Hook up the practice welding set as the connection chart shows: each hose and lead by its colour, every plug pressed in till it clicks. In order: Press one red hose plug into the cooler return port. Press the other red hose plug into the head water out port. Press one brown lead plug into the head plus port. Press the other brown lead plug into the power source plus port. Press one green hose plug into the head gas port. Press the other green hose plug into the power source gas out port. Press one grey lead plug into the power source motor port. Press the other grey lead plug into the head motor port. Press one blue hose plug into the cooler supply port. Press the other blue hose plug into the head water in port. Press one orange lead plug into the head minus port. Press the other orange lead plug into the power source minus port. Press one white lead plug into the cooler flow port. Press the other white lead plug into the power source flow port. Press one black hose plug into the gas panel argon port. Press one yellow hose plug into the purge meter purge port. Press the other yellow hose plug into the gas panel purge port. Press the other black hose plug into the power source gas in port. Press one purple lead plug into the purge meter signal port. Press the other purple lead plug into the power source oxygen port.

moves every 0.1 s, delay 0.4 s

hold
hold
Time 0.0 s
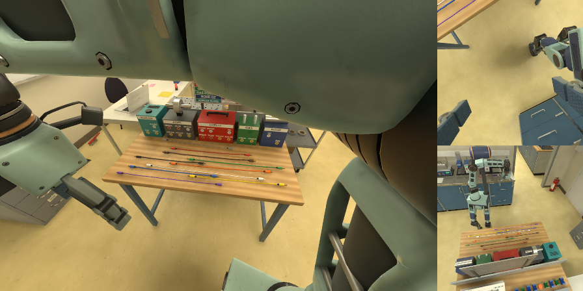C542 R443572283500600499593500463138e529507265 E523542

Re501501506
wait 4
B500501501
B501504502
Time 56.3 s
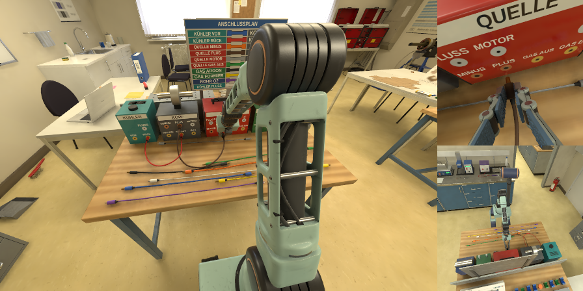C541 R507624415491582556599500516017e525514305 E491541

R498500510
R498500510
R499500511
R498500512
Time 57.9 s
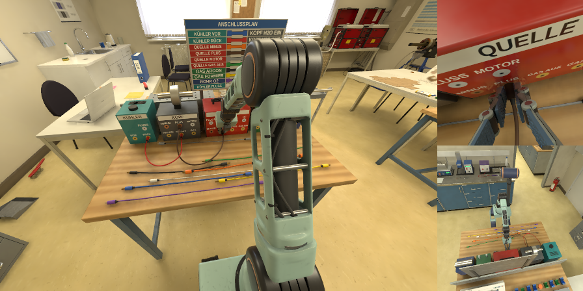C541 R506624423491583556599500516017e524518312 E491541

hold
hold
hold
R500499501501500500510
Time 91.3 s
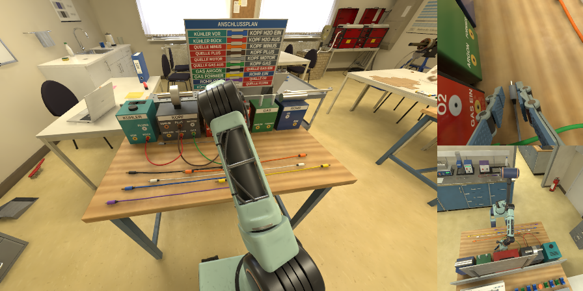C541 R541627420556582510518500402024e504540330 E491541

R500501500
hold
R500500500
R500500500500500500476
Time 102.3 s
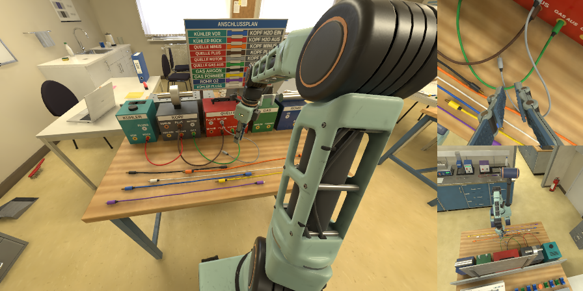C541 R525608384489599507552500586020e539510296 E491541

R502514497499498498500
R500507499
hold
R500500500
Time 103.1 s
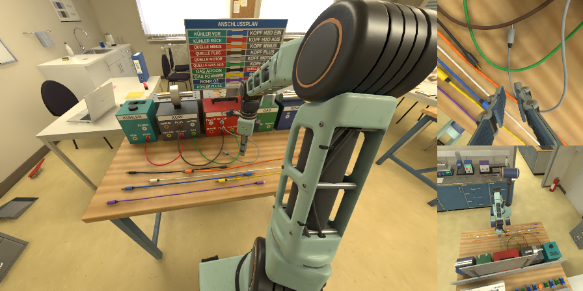C541 R530618376501600500531500595020e539510297 E491541

R500516502500507500500
R500518502500509500500
R500521501500507500500
R500521501
R500517501
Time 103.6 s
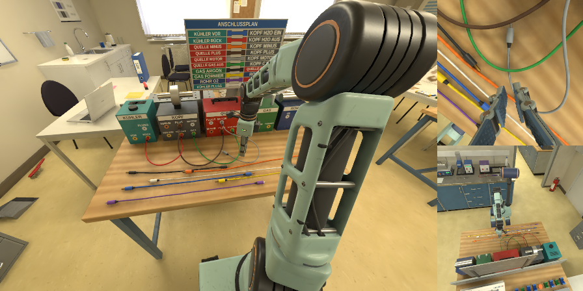C541 R530621377501600500534500594015e539511298 E491541

R500514500
R500510500
R500508500
R500505500500501500500
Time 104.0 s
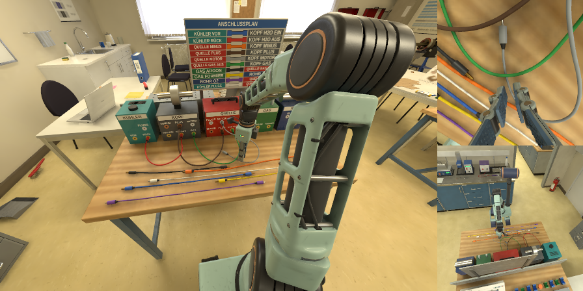C541 R530630377501600499543500590015e539513303 E491541

hold
R500504500500500500500
hold
hold
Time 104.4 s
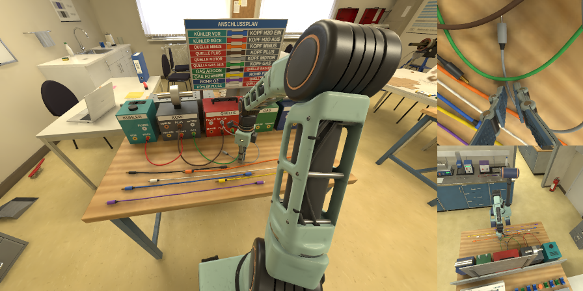C541 R530634377501600500543500590015e540514305 E491541

R500503500
R500502500
R500501500
R500500500
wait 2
R500500500500500500485
hold
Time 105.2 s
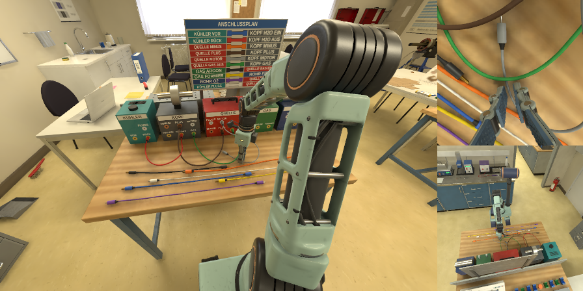C541 R530634377500600500543500590015e540514305 E491541

hold
hold
hold
hold
hold
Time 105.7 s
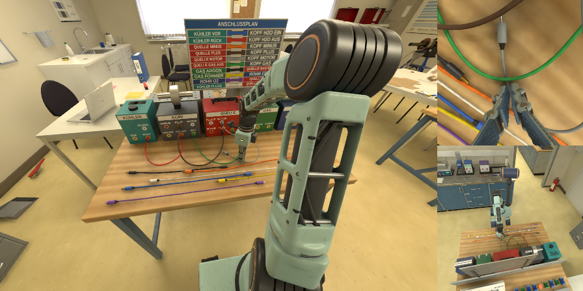C541 R530634377500600500543500590004e540514305 E491541

hold
R507495501
R514491503500498500500
R520492505500493500500
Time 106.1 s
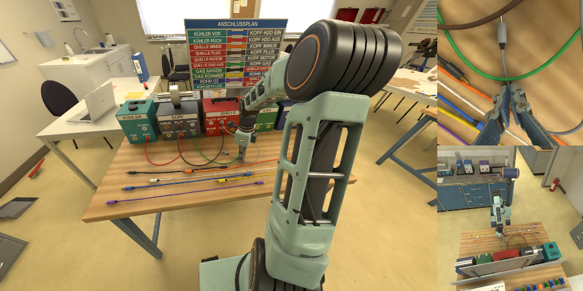C541 R530634377500600500543500590004e540514305 E491541

R523496506500488500500
R524498506500484500500
R524499507500483499500
R524500508500483499500
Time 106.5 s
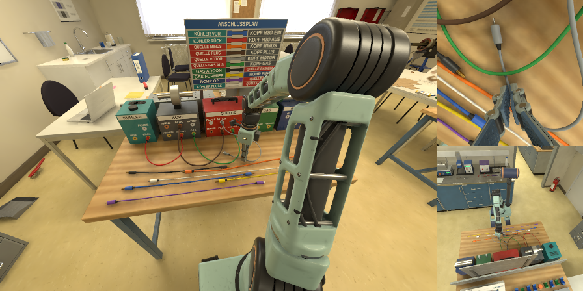C541 R534631378500600500541500591004e540514304 E491541

R524501510500482500500
R523501511500482500500
R522501513501483500500
R521502514501483499500
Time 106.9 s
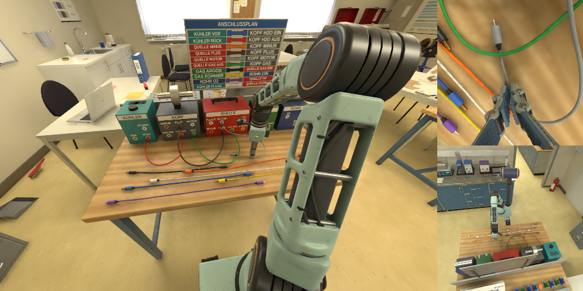C541 R544631381501600500518500598004e545515305 E491541

R521502514500482499500
R520502513500484500500
R519502512500486500500
R517501510501491500500
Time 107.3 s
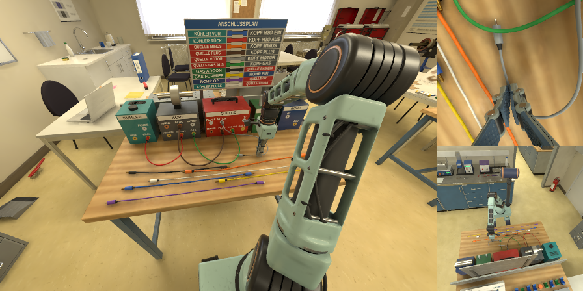C541 R554631386500600500492500600004e551518308 E491541

R514501509501496500500
R509501506
R503501502
R500499500500500499500
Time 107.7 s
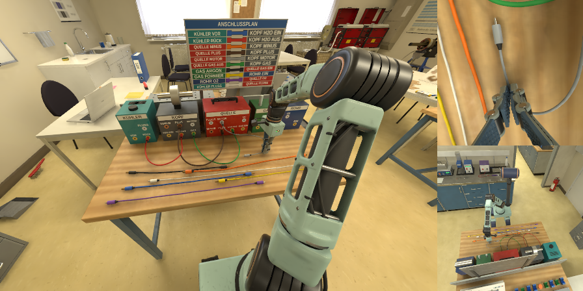C541 R562632392500600500469500595004e556522312 E491541

hold
hold
R500500500500500500520
hold
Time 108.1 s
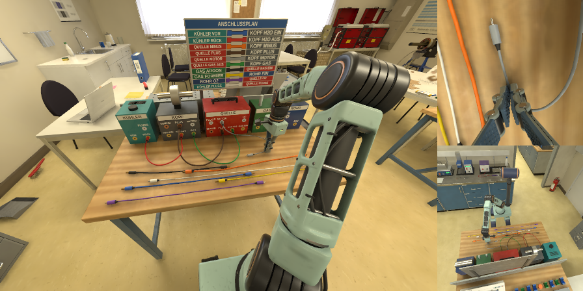C541 R565632394500600500467500594004e559524314 E491541

hold
hold
hold
hold
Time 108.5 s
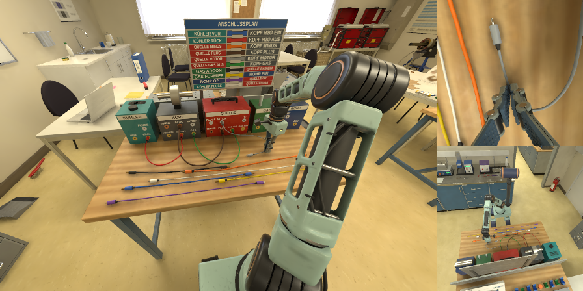C541 R565632394501600500467500594007e558524314 E491541

R500499500
R499492500
R499482500500500501500
R496472498499500503500
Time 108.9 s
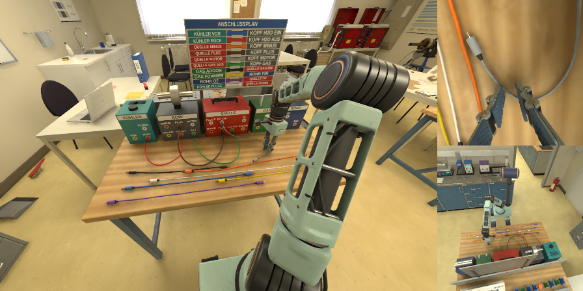C541 R565632394501600500467500594024e558524314 E491541

R492467497497501506500
R488470496496501511500
R485477495495502515500
R480484494494502518500
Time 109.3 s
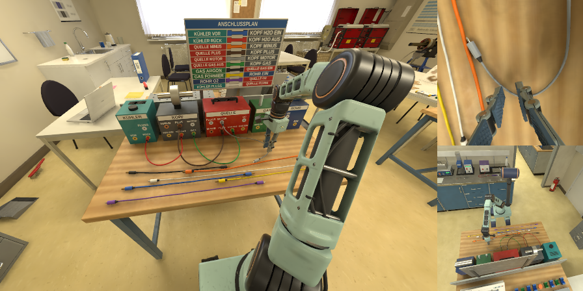C541 R565628394500600501467500594024e558523313 E491541

R476489493494502518500e517510504
R474495493495502518500
R474499492495502518500
R477505494495502517500
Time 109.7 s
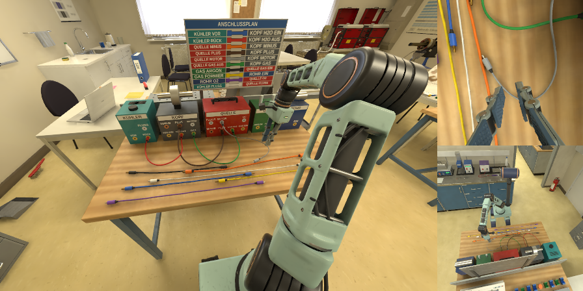C541 R559615392482598495469500595024e560522311 E491541

R483511495496502515500
R490515497497501510500
R495516498498501505500
R498510500499500502500
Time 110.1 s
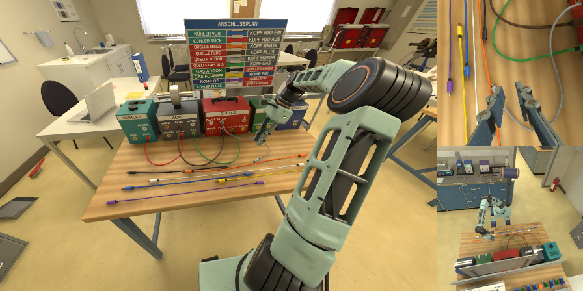C541 R548613389457590488472500596024e566526312 E491541

R500504500500500501500
R500500500
hold
R500500499
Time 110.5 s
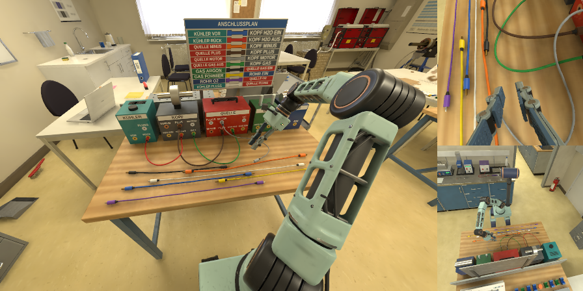C541 R544619387446583485474501597024e571531314 E491541

R503502496499498500500
R505504493497495499500
R507506492495491499500
R506506491494488498500
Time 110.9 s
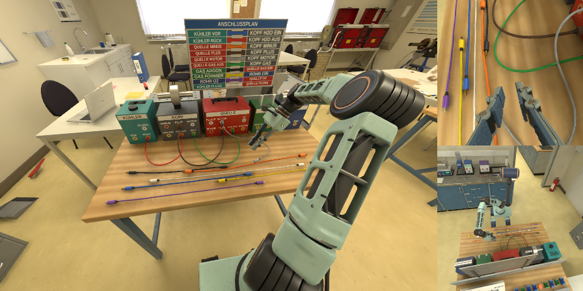C541 R544619387446583485474500597024e572531315 E491541

R507506491493487498500
R506507490492486497500
R507511490494489498500
R506515491497493499500
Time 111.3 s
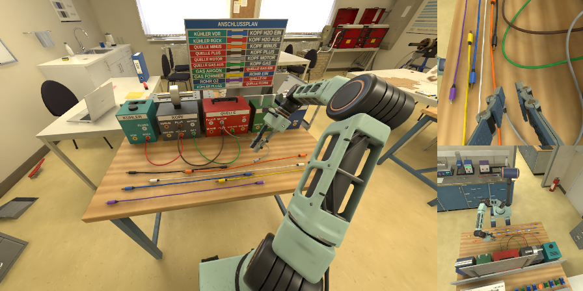C541 R546621384449582476465505593024e572534317 E491541

R505516494
R501515498
R500512500
R500509500500500499500
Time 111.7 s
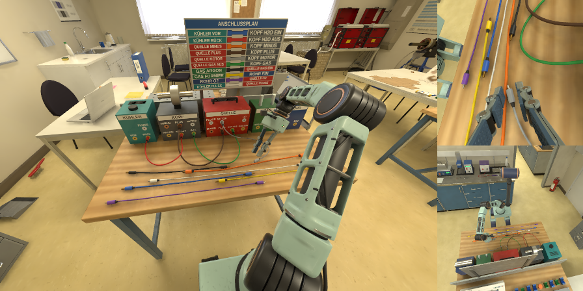C541 R549625380457581460449515585024e571540324 E491541

R500505500
hold
hold
hold
